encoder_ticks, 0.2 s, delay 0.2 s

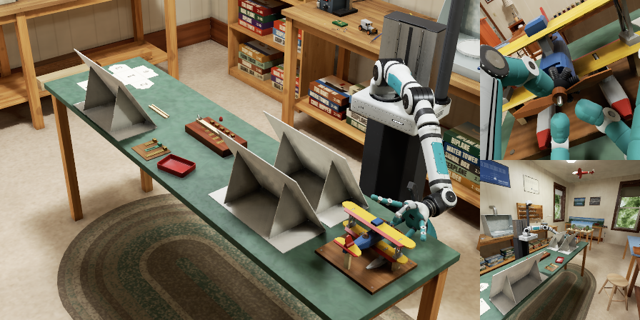R joints -50 76 49 -108 66 -60, 758 503 82, 98 -18 0, -2 -16 -99, 29, tips 0 -23 132, 108 -35 134, 13 18 132, -13 18 132, -112 -36 130. Torso joints 592. Base. Camera 2315 1342 1395, -60 -59 -53, -70 71 0
1476,2916,2603,817,2802,1367,29,0,-23,132,108,-35,134,13,18,132,-13,18,132,-112,-36,130,592,0,0,2048

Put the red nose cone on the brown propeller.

1449,2866,2701,820,2833,1412,29,0,-23,132,111,-36,130,14,18,133,-13,19,132,-112,-36,130,592,0,0,2048
